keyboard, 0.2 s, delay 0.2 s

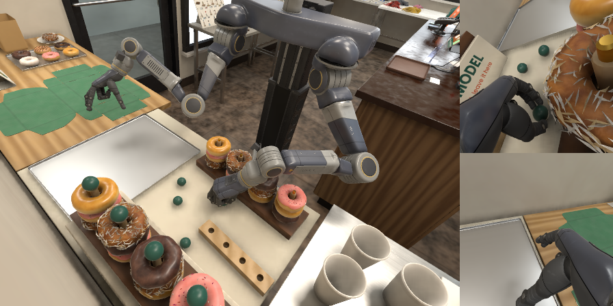R -415 538 781, 11 87 -49, -98 0 -20, 96, tips 15 -12 123, 24 106 124, 7 107 126, -10 41 66, -22 39 59. L 41 665 478, 0 100 0, 100 0 -1, 26, tips 15 -26 124, 24 -67 125, 6 -67 125, -10 -40 65, -21 -39 59. Base. Camera 689, 6 68 73, 100 -9 0

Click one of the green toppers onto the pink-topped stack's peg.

L> d8 r30 s6 q1 x16 thumb -1 1 0 index -1 1 0 ring 0 0 -3 little 0 -1 -1
